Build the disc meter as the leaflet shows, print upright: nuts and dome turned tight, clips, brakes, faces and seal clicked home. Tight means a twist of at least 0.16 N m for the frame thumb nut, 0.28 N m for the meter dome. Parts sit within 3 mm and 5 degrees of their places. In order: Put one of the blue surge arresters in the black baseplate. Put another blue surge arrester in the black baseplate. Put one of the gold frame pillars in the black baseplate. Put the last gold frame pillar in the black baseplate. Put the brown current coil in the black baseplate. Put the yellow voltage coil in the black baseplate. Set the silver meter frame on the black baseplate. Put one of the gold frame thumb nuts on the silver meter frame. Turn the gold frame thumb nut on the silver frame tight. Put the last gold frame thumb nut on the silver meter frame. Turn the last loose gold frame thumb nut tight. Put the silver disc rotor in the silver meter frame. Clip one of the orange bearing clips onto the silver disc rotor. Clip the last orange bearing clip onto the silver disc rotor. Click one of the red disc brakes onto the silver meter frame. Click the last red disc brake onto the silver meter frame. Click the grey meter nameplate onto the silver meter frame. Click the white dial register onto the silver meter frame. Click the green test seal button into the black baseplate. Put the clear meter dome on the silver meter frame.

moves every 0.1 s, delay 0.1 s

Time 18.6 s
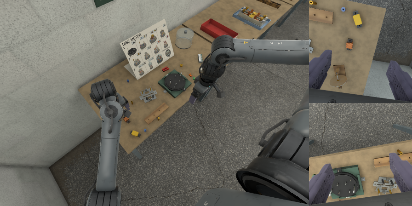C563 R556657341500600500426500433094e620564318 L456655313500600500426500433094e461628229 E457563

hold
L499500500
L495501500501501501500
L489503500501502504500
L482504500502502506500
L476505501503503508500
L469506501503505510500
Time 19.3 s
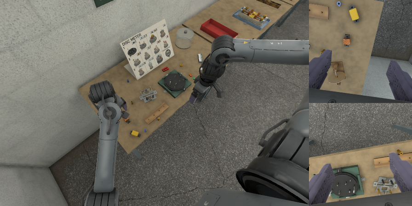C563 R556657341500600500426500433094e620564318 L450656313493600503424497435094e457629227 E457563

L463506500503507512500
L458506499504508514500
L454505498504510515500
L450504498504511516500
L449503498503513518500
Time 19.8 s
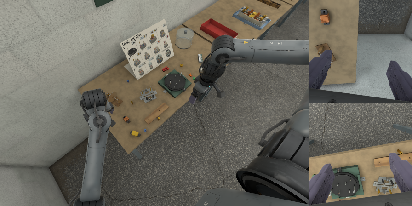C563 R556657341500600500426500433094e620564318 L430659313472595511419482445094e447631221 E457563

L448502495502515519500
L449501493502517519500
L451501492501519519500e467499467
L455501490499520518500e466495465
L458502486497522517500e466492463
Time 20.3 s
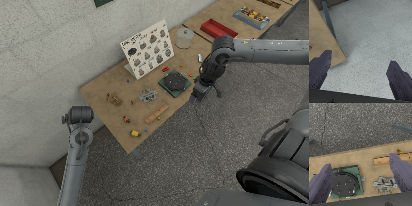C563 R556658341500600500426500433094e620564318 L399660310444578529417451473094e426630202 E457563

L463505482495523516500e467490461
L468508478493524514500e469487459
L472511474492524512500e471484458
L474515467490524510500e473481457
L473520459487523508500e476478457
